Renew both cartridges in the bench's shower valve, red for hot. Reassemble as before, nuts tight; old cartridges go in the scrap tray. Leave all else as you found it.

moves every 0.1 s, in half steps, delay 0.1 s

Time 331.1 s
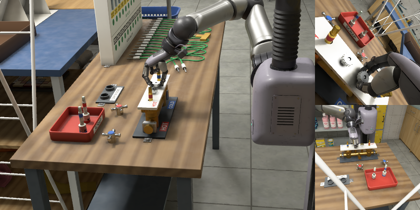C526 R488649585501600499402501521018t511524604i521554605m505555605r492536547e569603629

R500500497503586500500
R500500497503584500500e445442446
R500500497503584500500
R498500499503584500500
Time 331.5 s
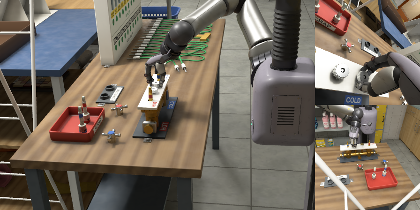C526 R488649585500600499426500567018t512524604i521554605m505555605r492536546e559595622

R498500499501584498500
R500500497501584498500t507518493i497491497m499491496
R500498497501584498500
R501498498503584500500
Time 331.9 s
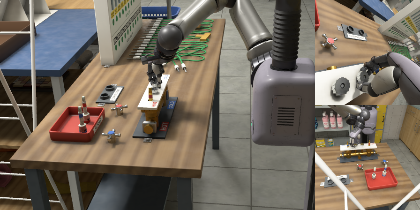C526 R488649585500600499467501594018t511524604i521554605m506555605r492536546e550587612

R501498498503584500500
R501498498502584501500e463482446
R501498498500582500500e468480442
R498498499500568500500t510519494m500492497e478480445
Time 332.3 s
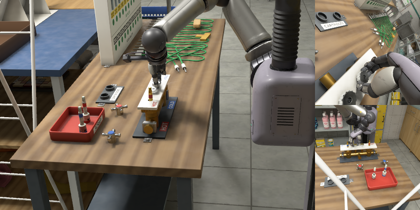C526 R488649585500600500515500599018t510524603i520555605m505554604r492536546e543584603

R498498499500550500500e487482453
R500498497500536500500
R501498498500530500500e493488468
R501498498500528500500
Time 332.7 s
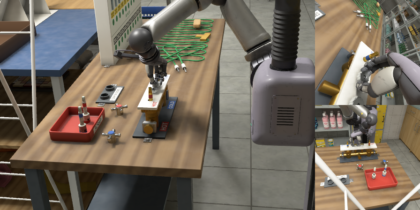C526 R488649585500600500547500588018t512524604i520555605m505555605r492536546e540581595

R501498498500528500500e496490468
R501498498500520500500
R501498498502512501500
hold
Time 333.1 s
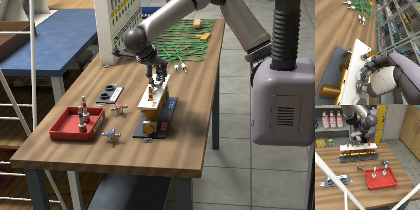C526 R488649585500600500560500580019t512524604i520555605m505555605r492536546e539579590

hold
hold
Rt506512497i499494499m500494498
R501496498500500500500t501502500i500499500m500499500
R501488498t500499500i500501500m500501500
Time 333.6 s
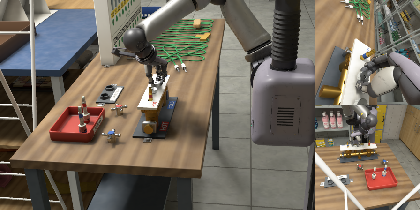C526 R488649585500600500561500579019t511523604i520555605m505555605r492536546e539579589

R501476498e509488487
R501464496500500500500t501499500i500501500m500501500
R497458493500496500500t501498500i500502500m500502500
R488468482500486500500t501493500i500507500m500508500r500499503
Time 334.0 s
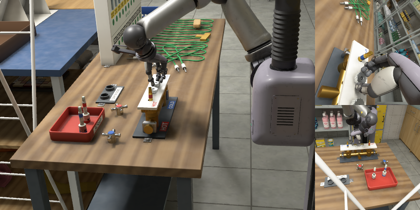C526 R488646585500600500561500579022t511521604i520556605m505556605r492536546e540577588

R475482467500472500500i500507500r500498505
R453494442500452500500r500498506
R435500419500432500500r500498505e466510461
R419508400500414500500i500501500r500499504e458516455
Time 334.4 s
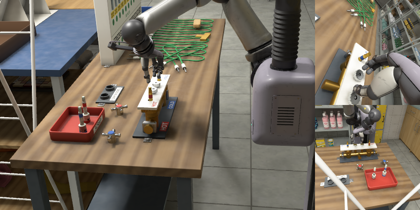C526 R484642580500600500550500587035t512515604i520563605m505564605r492535551e540577584

R410520388500404500500e454522454
R405540382500398500500r500500502e449530451
R405562382499398502500e447538454
R415576392499408502500e448542460
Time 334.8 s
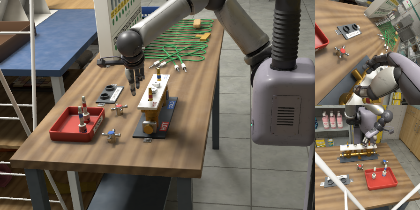C526 R468646560501600501491500600037t512514604i520564605m505564605r492533555e530582574

R428580409499420502500e452542468
R448566433499442502500e462536478
R466546455499460502500
R483524476499478502500
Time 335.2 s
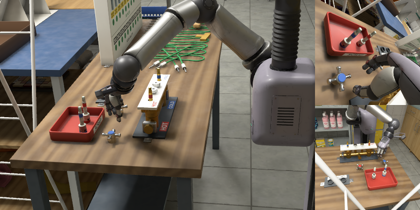C526 R456658546500600501452500588037t512514604i520564605m505564605r492534555e523587570

hold
hold
R500500500
hold
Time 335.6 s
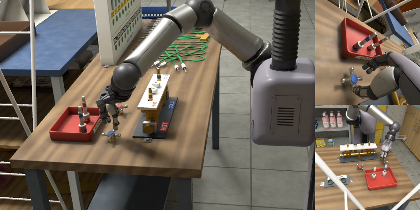C526 R454661543500600500443500582037t512514604i520564605m505564605r492534556e522589569

Ri500501500
Rt500497501i499504501m500497499
Rt500490502i497512502m499484489
Rt500482500i495519500m499477476
Rt501479498i495520497m500477464
Ri496513497m501488470
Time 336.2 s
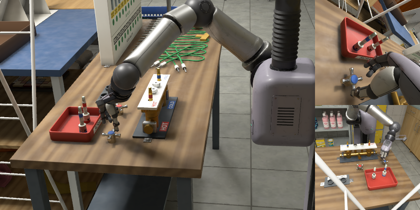C526 R454661543500600500443500582045t512505606i517576607m504549594r492534556e522589569

Ri497507498m501496482
hold
Rm500500497
R501500498t500508501i500496501
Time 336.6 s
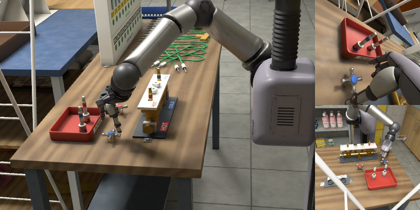C526 R454661543500600500443500582060t513490603i513589604m505537563r492534556e522589569

R500506497t500516501i500488502
R497516498500498500500t500515501
R497532498t500512500i500487500
R498544499t500511500i500489500
R500544500t500507500i500489500
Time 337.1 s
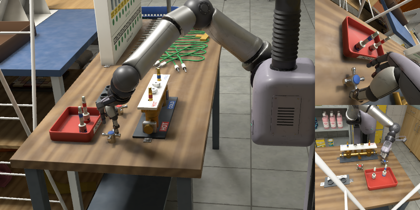C526 R453664543500600500443500582038t513506605i513577606m505537562r492534556e521590569

R502534501i500499500
R503520500t500507499i500496500m500500499r500500499
R501508498t500498500i500499500m500499500r499500500
Rt500502500i500493500m500500499r500500499
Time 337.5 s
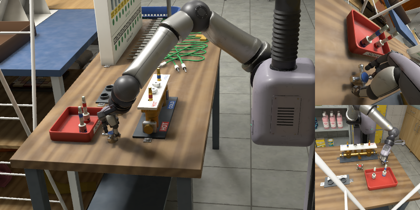C526 R453670543500600500443500582027t513514604i513569605m505537562r492534555e519592568

Rt500501500i500497500m500500501r500500501
Rt500511500i500490500
Rt500511500i500488500
Rt500508500i500491500
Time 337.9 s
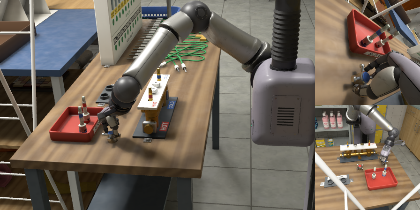C526 R453671543500600500443500582020t513517604i513563606m505537562r492533556e519592567

Rt500504499i500494498m500500499r500500499
Rt500508498i501491497m500500497r500500498
Rt501512496i502488496r500500497
Rm500500497
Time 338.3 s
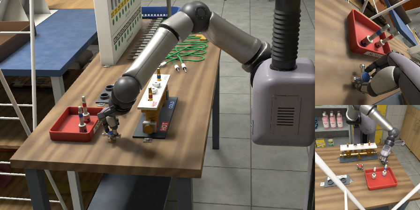C526 R453671543500600500443500582011t513523604i513555605m505537562r492534555e519592567

Rt501513497i502488497m500500497r500500498
Rt501512497r500500498
Rm500500497r500500498
Rr500500498
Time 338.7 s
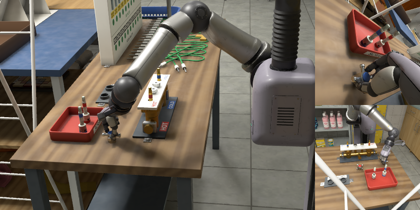C526 R453671543500600500443500582010t513524604i513555605m505537558r492534552e519592567

R503496500
R503484500m500500498r500500498
R502468501e507490510
R507438507e519478518
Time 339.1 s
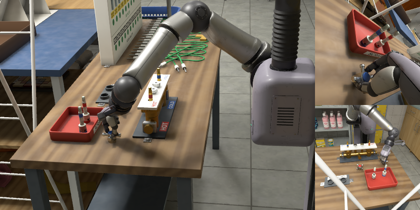C526 R453670543500600500443500582010t513524604i513555605m505537556r492534550e519592567

R513412519m500501498r500501498e532464531
R531390542e554448549
R548380567500502500500e572440567
R569376596e593438589
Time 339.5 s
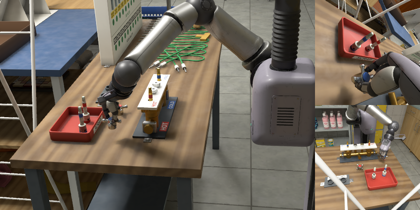C526 R455657546500600500443500582010t513524604i513555605m505538553r492534548e524587572

R582378618r500501499e610446604
R591396630e620462614
R595418632e616490623
R595450632501502498500e599530643
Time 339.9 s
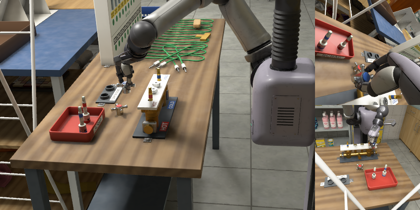C526 R470635567499600500443500582010t513524604i513555605m505538553r492535547e547576594

R592474633e581570654
R583494621e566592644
R570504602501502498500e560588612
R550516571e545566572
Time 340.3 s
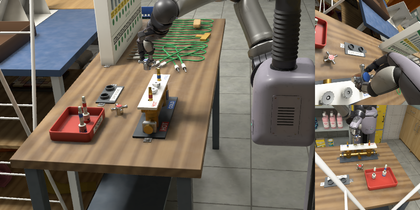C526 R483631587499600500444500583010t513524604i513555605m505538553r492535547e558585614

R531522542
R515520521
hold
hold
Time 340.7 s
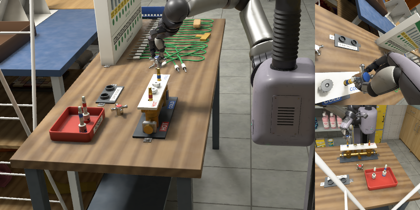C526 R490634597500600500444500583010t513524604i513555605m505538553r492535547e564594623

hold
hold
R500500497
R500502497
R500506497
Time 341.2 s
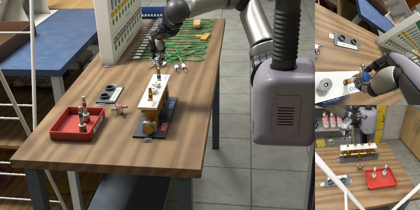C526 R490634597500600500444500583010t513524604i513555605m505538553r492535547e564595624

R500510497
R500512497
R501514498
R501514498
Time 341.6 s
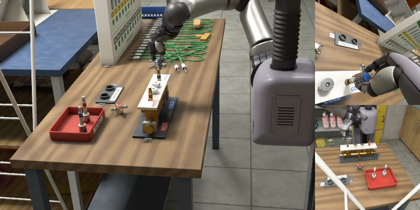C526 R490636597500600500444500583010t513524604i513555605m505538553r492535547e564595624

R501514498
R500512497
R500512497
R500510497
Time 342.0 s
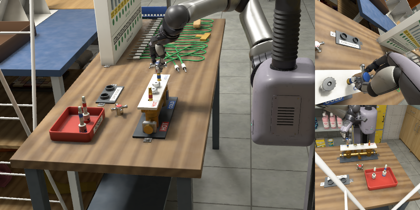C526 R490639597500600500444500583010t513524604i513555605m505538553r492535547e564596624

hold
hold
hold
Rt502509498i501491498r500501500
Rt500503499i500497499r500501500
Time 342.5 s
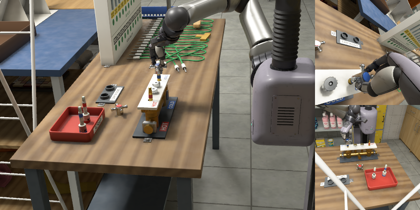C526 R490640597500600500444500583010t513524604i513555605m505538553r492535547e563596624

R501498498t500499500i500501500r500499500
R501496498t499498500i500502500r500499500
R501486498t500497500i501503500
R501472498t500496500i500504500
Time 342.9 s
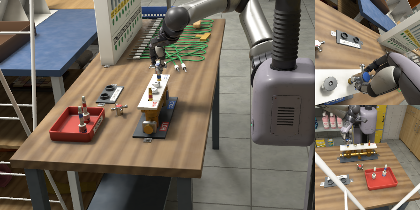C526 R490640597500600500444500583013t513522604i513557606m505538553r492535547e564596624

R500452497t500493500i500507500m500499504r500499504
R495438496499498502500m500500505r500498505
R481446492500492500500m500500505r500498505
R464464489500482500500m500500505r500500505e481490489
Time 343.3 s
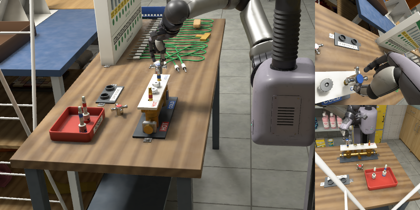C526 R490633597500600500444500583021t513516604i513563606m505537556r492534550e564594623

R431490480500470500500m500499504e461494486
R404514473500458500500m500499503r500501503e444500485
R381544466500448500500e428506480
R372572462502442501500m500500501r500500501e420518482
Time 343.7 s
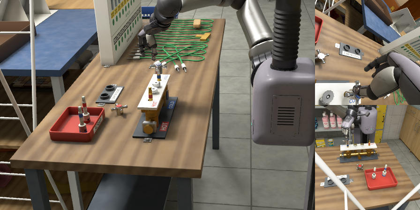C526 R481630595500600500433500574023t513515604i513565606m505537561r492534555e559592620

R384596466500448503500e421530487
R405610471500458503500e430536491
R440614481499472502500e448538500
R467606488499484502500
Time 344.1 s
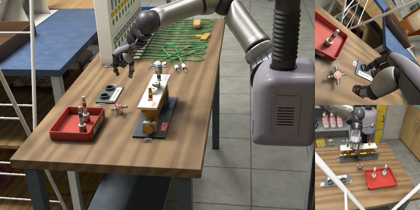C526 R461644589500600500414500550023t513515604i513565606m505537562r492534555e546596618

R487584493499492502500
R498558496
R501530496
hold
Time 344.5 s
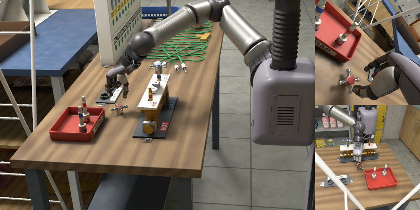C526 R456659588500600500410500544023t513515604i513565606m505537562r492534555e541600618

R501502498
hold
hold
R500506497500498500500
R499516494500496500500
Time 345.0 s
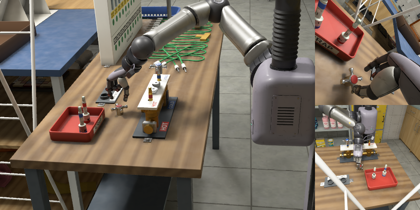C526 R456661588500600500410500544023t513515604i513565606m505537562r492534555e540601618

R499532494
R501544496
R501544498
R501534498
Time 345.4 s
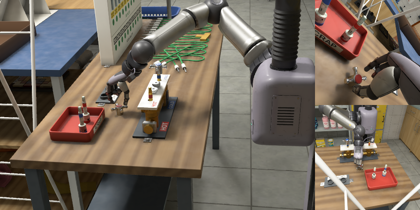C526 R456666587500600500409500542023t513515604i513565606m505537562r492534555e539602618

R501518498
hold
hold
Rt500504500i500495500
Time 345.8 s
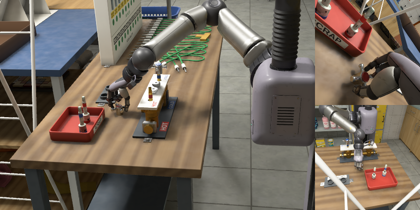C526 R456670587500600500409500542023t513515604i513565606m505537562r492534555e538603618

Rt500512500i500488500
Ri500488500
Rt500504500i500495499
Rt501507498i501492497m500500498r500500498
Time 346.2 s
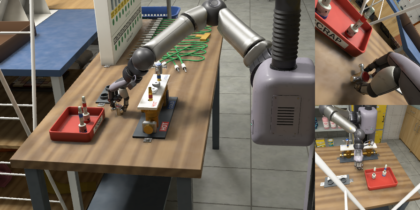C526 R456670587500600500409500542011t513522605i513556606m505537562r492534555e538603618

Rt501512496i502487495m500500497
Rr500500497
Rt501513497i501489497m500500497
Rt501512497m500500497r500500498
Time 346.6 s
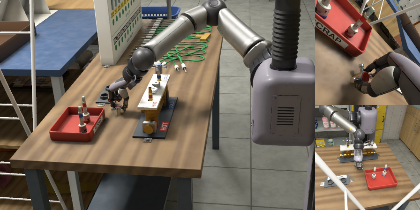C526 R456670587500600500409500542010t513523604i513554605m505537559r492534553e538603618

Rr500500498
Rm500500497r500500498
hold
Rm500500498r500500498
R501488498m500500498r500500498
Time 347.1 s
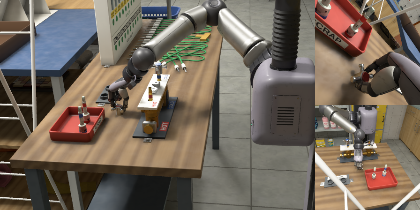C526 R456670587500600500409500542010t513523604i513555605m505537555r492534550e538603618

R501474498e505500504
R500450497
R501428498m500501499r500501499
R504406495
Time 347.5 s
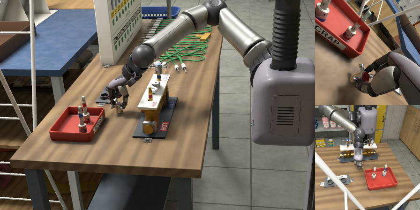C526 R456667587500600500409500542010t513523604i513555605m506537554r492534549e539603618

R510394490500504500500
R522390476500512500500e520460482
R539390459500522500500t500512497r500501499e520454475
R562394438501534498500e520444462
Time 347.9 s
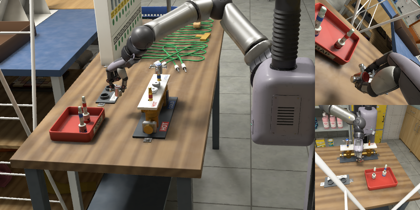C526 R458648585500600499411500546010t513523604i513555605m506538553r492535548e543595616

R579402421501544498500e519436450
R592424411501552498500e514434439
R594448407502554501500e511438434
R585476416500548500500
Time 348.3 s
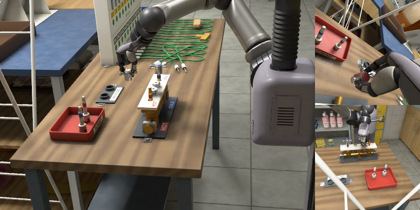C526 R469634575500600500423500563010t512524604i513555605m506538553r492536547e546587609

R570496430500540500500
R549514452501528498500
R529520469501518498500
R513516485
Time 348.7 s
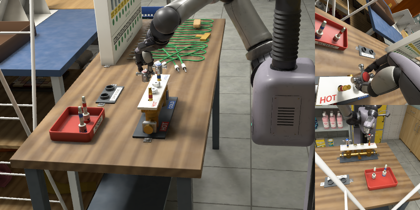C526 R482632562499600500441500581010t512524604i513555605m506538553r492536547e547580600

hold
R501502498
hold
hold
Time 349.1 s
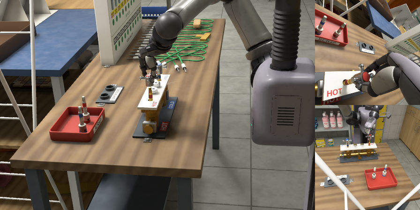C526 R484634561500600500444500583010t512524604i513555605m506538553r492536547e546579598

R501500498
R501504496
R501508496
R501510496
R501512498
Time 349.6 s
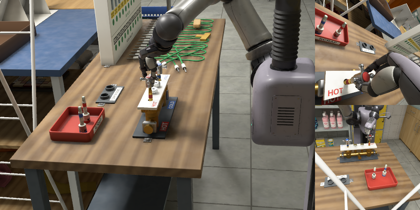C526 R484635560500600500444500583010t512524604i513555605m506538553r492536547e546579598

R501514498t502512497
R501514498
R501514498
R501512498
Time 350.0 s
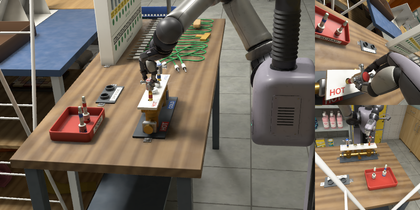C526 R484637560500600500444500583010t512524604i513555605m506538553r492536547e545579598

R500512500e492506504
R501510498e492506504
hold
hold
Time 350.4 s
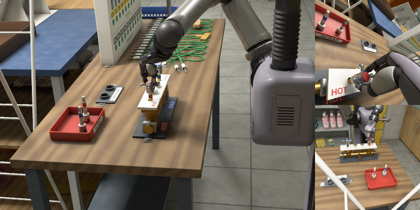C526 R484640560500600500444500583010t512524604i513555605m506538553r492536547e544580598

hold
Rt501509498i501491498
Rt500503499i500497499
Rt500499500i500501500
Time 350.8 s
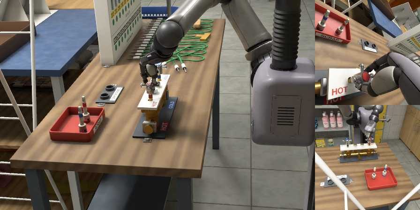C526 R484640560500600500444500583010t512524604i512555605m506538553r492536547e544580598

R498496499t500498500i500502500
R498486499t500497500i500503500
R501474498500498500500t501500500i500499500
R501450498t500495500i500504500m500500501r500500501
R502426501500496500500t500487500i500513500m500499504r500499504
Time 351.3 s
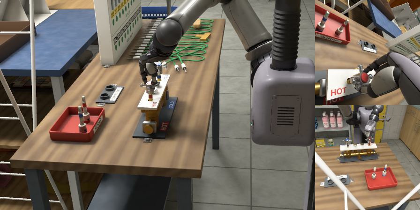C526 R484638560500600500444500583015t512521604i512558605m506538553r492536547e544580598

R502406511500484500500t500482500i500518500m500498506e533494516
R504396522500470500500m500499506r500499505e540502534
R507396532500460500500m500500505r500499504e542510545
R507404532500460500500r500499504e538510540
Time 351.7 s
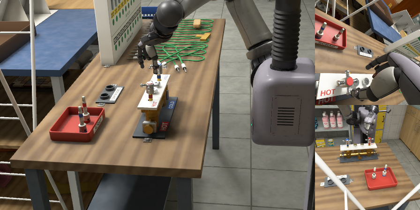C526 R484622563500600500435500576038t512504604i512575605m506536559r492535552e551579603

R505424521500472500500m500500502e525506523
R503448510
R500472500
Rm500500501
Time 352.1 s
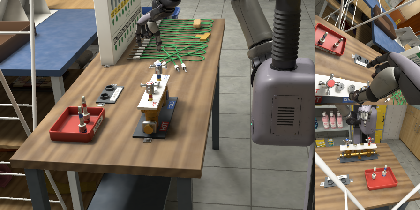C526 R485610567500600500424500565041t513502604i512576605m506536562r492534555e555580606

hold
hold
hold
hold
